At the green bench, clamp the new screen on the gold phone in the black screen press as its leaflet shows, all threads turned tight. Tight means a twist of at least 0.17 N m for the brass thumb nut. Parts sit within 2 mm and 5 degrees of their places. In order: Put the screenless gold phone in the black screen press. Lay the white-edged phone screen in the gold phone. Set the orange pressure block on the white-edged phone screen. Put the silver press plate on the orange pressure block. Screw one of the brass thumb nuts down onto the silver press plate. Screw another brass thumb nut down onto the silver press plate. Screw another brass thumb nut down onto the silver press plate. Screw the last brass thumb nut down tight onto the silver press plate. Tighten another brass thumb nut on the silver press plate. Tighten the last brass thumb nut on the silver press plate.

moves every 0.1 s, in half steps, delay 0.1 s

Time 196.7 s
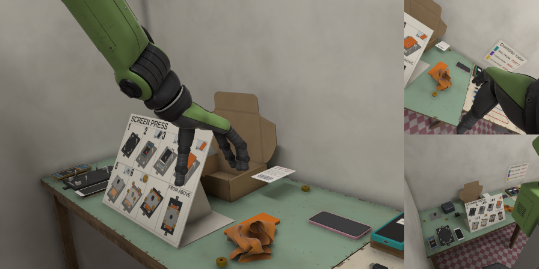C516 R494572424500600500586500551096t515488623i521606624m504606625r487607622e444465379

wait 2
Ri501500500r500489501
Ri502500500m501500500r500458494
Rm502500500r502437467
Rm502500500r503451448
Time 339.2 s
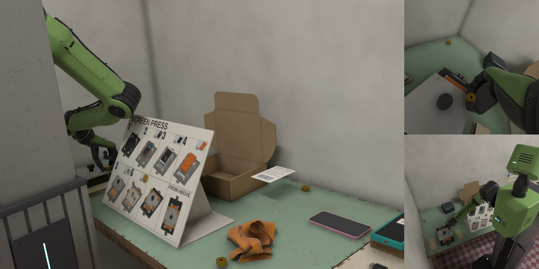C516 R398627612501600501577499564018t513532624i524565625m507565625r490542557e434557551

hold
R501500502t501505498m500497499r500500501
Rt501504499r500499502
Rt501505499
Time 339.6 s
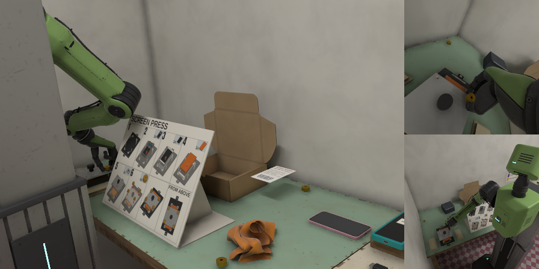C516 R398627612501600501577499564019t513531624i524564625m506565625r490542558e434557552

Rt501508498
Rt501509498
R502500499498474501500t501504499i500499500m500499500
R503500501496428502500t500499500i501500500m500499500
R503500501496392502500t503499500i500498500m500498500r500499506
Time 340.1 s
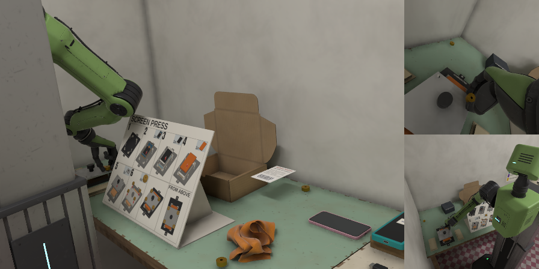C516 R398627612501600500562500579020t514530624i524564625m506565626r490541559e439552552

R502500499496378502500t502501500m500497500
R499502498496428502500r500499505
R497500499501520502500t500503500m500499500
R497500499503594501500t500503499
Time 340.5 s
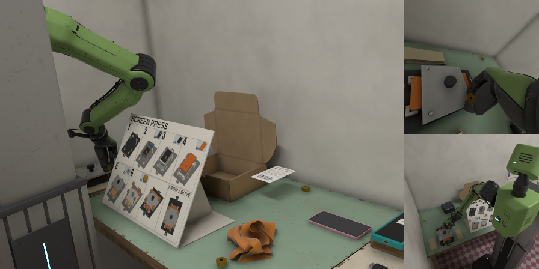C516 R398627612500600498515502599020t516529625i524564626m506563626r490540565e449539555

R495498498504620498500t500504499
R497500499501572497500t501499499i500504500m501504499
R500500500500478500500m501504498
R504500500496406502500t500501500i500498499m500497498
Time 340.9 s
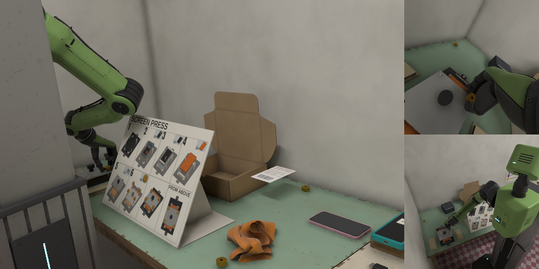C516 R397627612500600500567500574022t515529624i524566626m507567626r490540566e437555551

R505498498496380502500t500506499i500495499
R501500497498428501500t501516496i499491498m499492498r500501498
R497500499500520500500t502525491i498488496m499489496r500500497
R496500502502594499500t502524491i498487496r500500497
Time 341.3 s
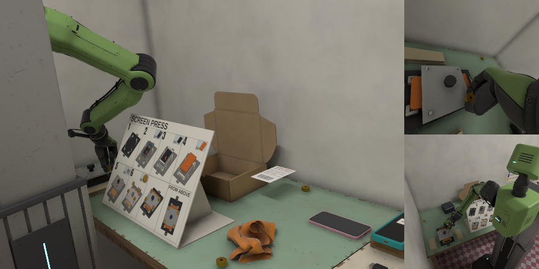C516 R399627612500600498515502599018t515530624i524564625m506563624r490541565e449539555

R496500502504620498500t503522493i498489497m500493498r500500497
R496500502504572498500t502511497i499495499m500497499r500500499
R499500503500480500500t501499500i499500500m500500499r500500502
R502500504496406502500t503499501i500499500m501500501r500500505
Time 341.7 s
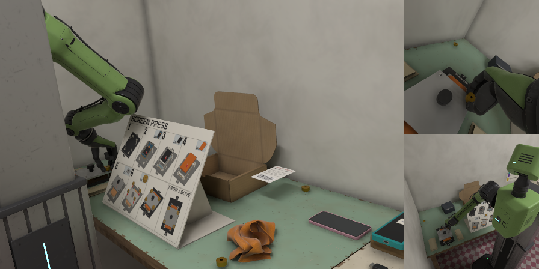C516 R398627612500600500561500579018t512530624i524564625m505563624r490540562e440552551

R501500502496378502500t503502500m501502501r500500504
R499500498498428501500t501509498i500497499m500500501r500500501
R499500498500522500500t499512497i499495499m500497499r500500497
R498500501503594501500t498510498i499496499
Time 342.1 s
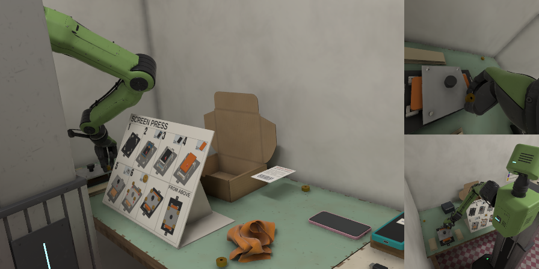C516 R398627612500600498515502599019t516530624i524563625m506564625r490540566e449539555

R497500499504620498500t499508498i499497499m500498499r500500497
R499500498501572497500t501504499i500499499m500499499r500500499
R502500499499480498500t503499500i501500500m500499500r500500502
R505498502498408501500t502499501i500498500m500497500
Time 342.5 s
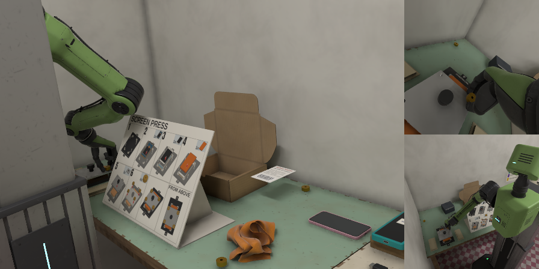C516 R397627612500600500567500574019t512531624i524563625m506566625r490540562e437555551

R504498498496380502500t502505499i499500500m500499500r500500503
R501500497498428501500t499512497i499497499m500498499r500500499
R497502499500520500500t499510497i499497499r500500497
R496500502503594501500t498506498m500499499
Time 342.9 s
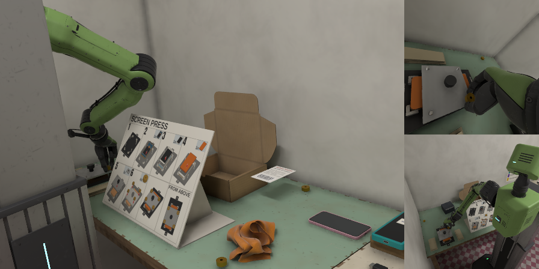C516 R398627612500600498515502599019t515530624i524564625m506564625r490540564e449539555

R498500501504620498500i500498499r500500497
R500500500t502503500i500499500r500500499
R500500500499480498500t502500500i500500501m500499500r500500502
R503498501496408502500t504503500i499498500r500500505
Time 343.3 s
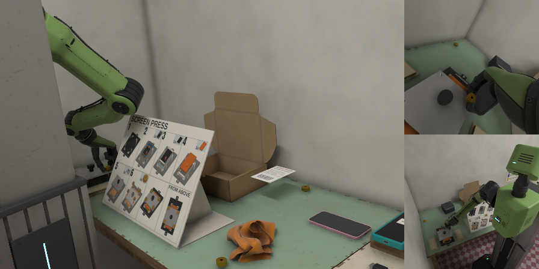C516 R398627612500600500567500574019t512531624i524564625m506565625r490540561e437554551

R504498498496380502500t503509498i499497499m500496499r500500502
Rt500512497i499496498r500500497
R500502500500520500500t497509498r500500497
R498500501504594498500t496507498i500496499m500498499r500500497
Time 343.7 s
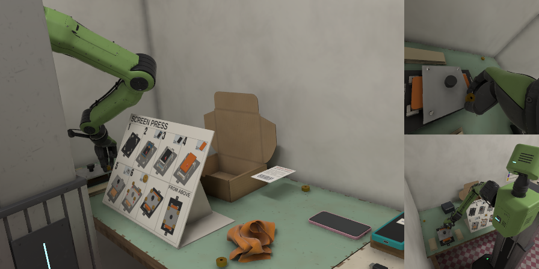C516 R398627612500600498515502599018t516530625i524563625m506564625r490540562e449539555

R497500499504622498500i500498500r500500497
R499500498502574499500t501504499i500499500m500499500r500500499
R503500501500480500500t503499501i499500500r500500501
R505500502496406502500t505499501i500499500r500500506
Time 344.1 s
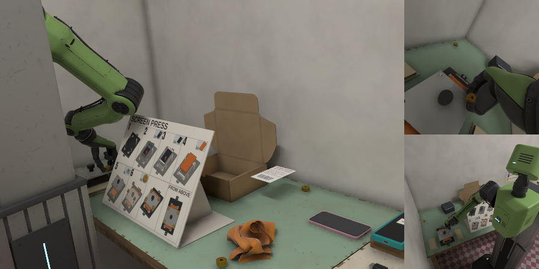C516 R397627612500600500567500574019t511531624i524563625m506566625r490540560e437555551

R504500498496378502500i500499500m500497500
R499500498498428501500t502503499r500500504
R497500499500520500500m500498500
R496500500503594501500t500503499
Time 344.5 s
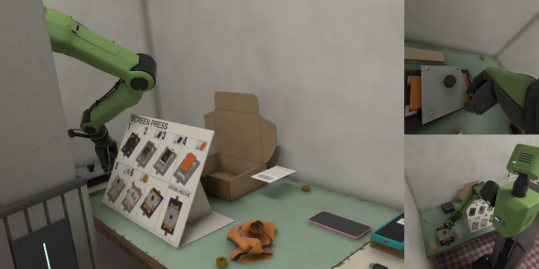C516 R399627612500600498516502599020t516528625i524564626m506563625r490540566e449539555

R495498498504620498500t500505499
R497498497503598497500
R497500499501552497500
Rt501504499i499498499
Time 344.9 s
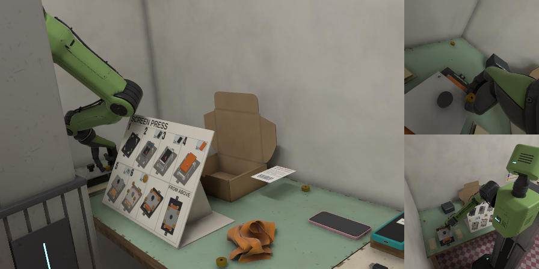C516 R398627612501600501575499566019t515530624i524564626m507565626r490540566e436556551

Rm500496498
Ri499498499m500495498
hold
R500498500500494500500t500499499i500502500m499500498
